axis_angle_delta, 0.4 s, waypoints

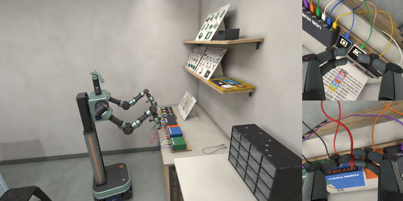R 611 -252 930, 23 -6 -97, 38 92 3, 2, tips 0 -12 129, 12 7 130, -12 8 131. L 705 192 992, 39 -32 -86, -19 89 -42, 19, tips 0 19 130, 12 -17 131, -12 -18 131. Base. Camera 189 -1630 1800, 23 91 -35, 96 -27 -8

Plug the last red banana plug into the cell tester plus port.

right position: -1.5 -11.2 -0.9; rotation: -0.78 0.29 0.56 18.9; gripper: 0.0; thumb: 0.0 1.1 -0.7; index: 0.0 -0.8 -0.4; middle: 0.0 -0.9 -0.5
left position: 0.0 0.0 0.0; gripper: 1.9; thumb: 0.0 0.1 0.1; index: 0.0 0.0 0.0; middle: 0.0 0.0 0.0
base: 0.0 0.0 0.0
